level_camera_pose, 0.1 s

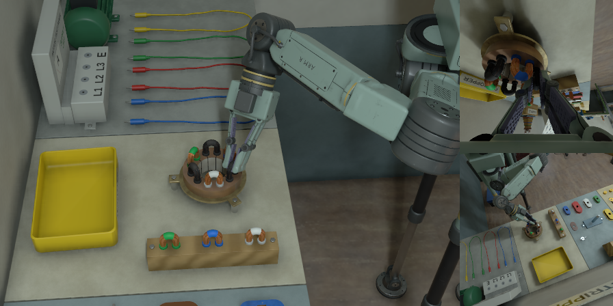R 17 895 861, -26 80 -54, 90 0 -44, 11. Base. Camera 977, 1 71 70, 100 -1 0
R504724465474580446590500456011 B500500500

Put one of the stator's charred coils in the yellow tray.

R504720465474580446590500456000
